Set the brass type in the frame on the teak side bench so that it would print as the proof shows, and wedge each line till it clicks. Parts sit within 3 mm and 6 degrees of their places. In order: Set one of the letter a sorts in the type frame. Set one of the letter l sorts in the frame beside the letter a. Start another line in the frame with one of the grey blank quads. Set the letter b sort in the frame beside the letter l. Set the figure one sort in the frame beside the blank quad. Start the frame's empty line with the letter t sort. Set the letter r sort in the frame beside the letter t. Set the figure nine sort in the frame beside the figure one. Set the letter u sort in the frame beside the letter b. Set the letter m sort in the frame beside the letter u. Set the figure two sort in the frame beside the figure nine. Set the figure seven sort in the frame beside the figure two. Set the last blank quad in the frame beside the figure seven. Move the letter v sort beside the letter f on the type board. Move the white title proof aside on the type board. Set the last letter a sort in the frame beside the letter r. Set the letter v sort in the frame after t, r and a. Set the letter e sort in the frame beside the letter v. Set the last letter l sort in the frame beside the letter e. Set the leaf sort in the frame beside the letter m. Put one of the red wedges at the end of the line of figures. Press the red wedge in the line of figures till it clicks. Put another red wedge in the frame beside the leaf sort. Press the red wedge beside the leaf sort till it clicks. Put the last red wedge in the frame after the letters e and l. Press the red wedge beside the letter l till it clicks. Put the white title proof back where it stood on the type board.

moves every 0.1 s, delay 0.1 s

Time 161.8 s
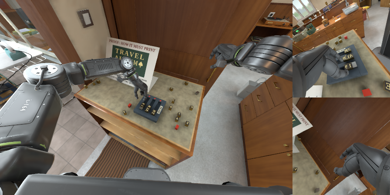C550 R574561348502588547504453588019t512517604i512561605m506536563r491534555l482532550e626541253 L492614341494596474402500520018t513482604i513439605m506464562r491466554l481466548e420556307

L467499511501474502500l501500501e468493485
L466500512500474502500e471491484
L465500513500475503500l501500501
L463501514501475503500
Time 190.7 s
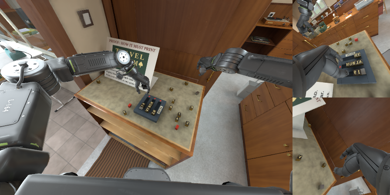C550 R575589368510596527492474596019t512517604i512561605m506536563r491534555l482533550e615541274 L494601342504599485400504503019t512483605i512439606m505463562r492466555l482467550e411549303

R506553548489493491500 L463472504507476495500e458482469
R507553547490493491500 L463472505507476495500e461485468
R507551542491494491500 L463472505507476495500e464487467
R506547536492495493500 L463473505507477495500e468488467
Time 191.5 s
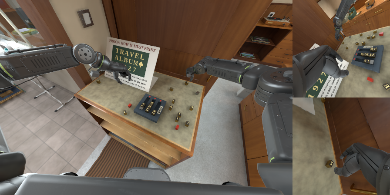C550 R580620392523597507477498597019t512517604i512561605m506536563r491534555l482533550e592555297 L472584346517598507413518454019t512483605i512439606m505463562r492466555l482467550e388541281

L467474506507477494500
L468474506507476495500
R500500499500500500500 L469474505506476495500
L470474505506476495500
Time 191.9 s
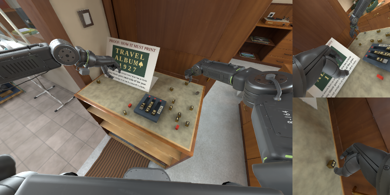C550 R580623393525597507476500597019t512517604i512561605m506536563r491534555l482533550e591557298 L461576349520596520430528435019t512483605i512439606m505463562r492466555l482467550e382541271

L471475505506476495500
R500499498 L473476505506476495500
L474477505506476495500
L475478504506476496500e496499489
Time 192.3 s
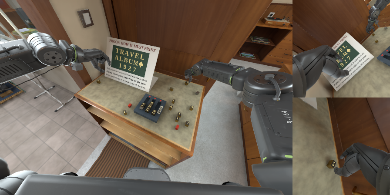C550 R580623393525597506476500597019t512517604i512561605m506536563r491534555l482533550e591557298 L451568352519593531451536421019t512483605i512439606m505463562r492466555l482467550e379542265

L477480503506475497500
L479482502505475497500
L483486501505475498500
L487492500505475499500
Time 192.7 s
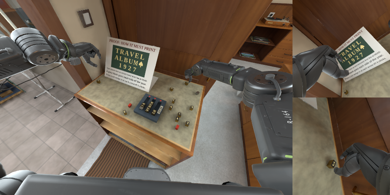C550 R580623393525597506476500597019t512517604i512561605m506536563r491534555l482533550e591557298 L443562354512590541476543413019t512483605i512439606m505463562r492466555l482467550e378541263

L492496500505479500500
hold
hold
hold
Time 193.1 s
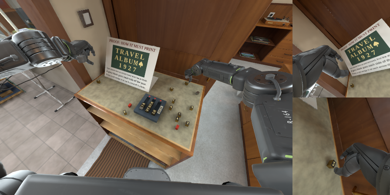C550 R580623393525597506476500597019t512517604i512561605m506536563r491534555l482533550e591557298 L440560354504588547495547412019t512483605i512439606m505463562r492466555l482467550e379540264

hold
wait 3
R500499499 L502500498
hold
hold
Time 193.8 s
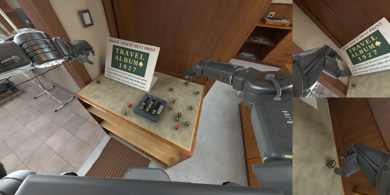C550 R580623393525597506476500597019t512517604i512561605m506536563r491534555l482533550e590557298 L440560354503588547495547412019t512483605i512439606m505463562r492466555l482467550e379540264

hold
R500499498
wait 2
R500508498
R501517498
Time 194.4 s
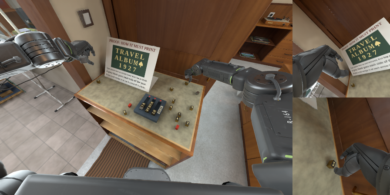C550 R580623393525597506476500597019t512517604i512561605m506536563r491534555l482533550e590557298 L441560354503588547495547412019t512483605i512439606m505463562r492466555l482467550e379540264

R501521498
R501518498
R501511498
R500505498
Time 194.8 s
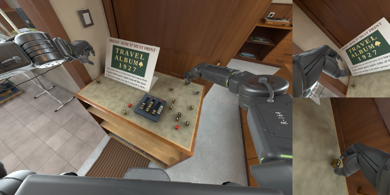C550 R580630393525597506476500597019t512517604i512561605m506536563r491534555l482533550e589561299 L441560354503588547495547412019t512483605i512439606m505463562r492466555l482467550e379540264

hold
Rt500502500i500498500
Rt501503500i501496500m500500499
Rt500501500i500498500m500501500
Rt501503500i501496499
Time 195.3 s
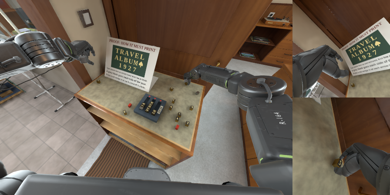C550 R580630393525597506476500597016t513519604i513559605m506536562r491534555l482533550e589561299 L441560354503588547495547412019t512483605i512439606m505463562r492466555l482467550e379540264

Rt501508499i501491498m500500498r500500498l501501498
Rt500503500i500496500m499500500r500499500l501500500
Rt499502501l500500501
Rt500501500m500500501r500500501l500500501
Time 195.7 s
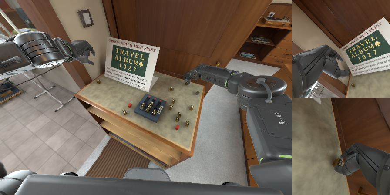C550 R580630393525597506476500597011t513522604i513555605m505536562r492534555l482533549e589561299 L441560354503588547495547412019t512483605i512439606m505463562r492466555l482467550e379540264

Rt501507498i501494498m500500499r500501499l500500499
Rt501513496i502488496m500500497r500500497l501500498
R500498498
R500493498t501513496i502487496m500500497r500500498l501500498
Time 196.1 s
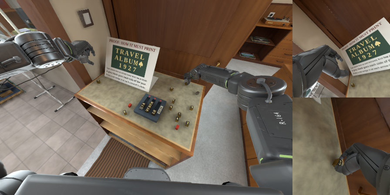C550 R580630393525597506476500597009t513524604i514554605m505537560r492534553l483533548e589561299 L441560354503588547495547412019t512483605i512439606m505463562r492466555l482467550e379540264

R500487498m500500497r500500498l500500498
R500478498r500500498
R498472497500499500500m500500497r500500498l500500498
R485471490500494499500e507479497
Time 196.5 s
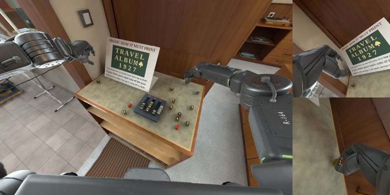C550 R580625393525597506476500597008t513524604i514554605m505537556r492534551l482533546e591558298 L441560354503588547495547412019t512483605i512439606m505463562r492466555l482467550e379540264

R469475482499489499500t501512497m500500498r500500498l500501498e508476496
R455481473499486499500i501487496m500500498r500500498
R447486467498486499500
R443489463498486499500
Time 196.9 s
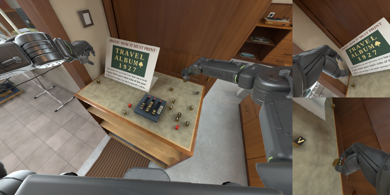C550 R569618387526596509464501593009t513524604i513554605m505537554r492534549l482534544e594550296 L441561354503588547495547412019t512483605i512439606m505463562r492466555l482467550e379540264

R443491462498486499500m500501499r500501499l500501499
R443493461499486499500e498484499
R443494461499485500500
R443495460499485500500
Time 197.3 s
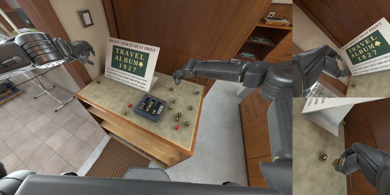C550 R550616375526596512450502586009t513524604i513554605m505538553r492534548l482535543e595545295 L441561354503588547495547412019t512483605i512439606m505463562r492466555l482467550e379540264

R443496459498485501500t501513496i502488496r500501499
R443496459499485501500
R443497460499484501500e488495506
R443498460499483501500e484495508
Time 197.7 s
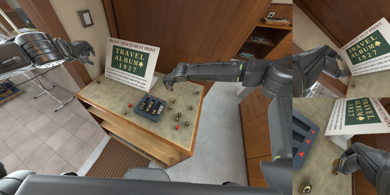C550 R532614363523596516436503577009t513524604i513554605m505538553r492535547l482535543e593543296 L441561354503588547495547412019t512483605i512439606m505463562r492466555l482467550e379540264

R444499460500483502500e482497509
R445502461500483502500
R447504463500483502500
R452506467500484502500
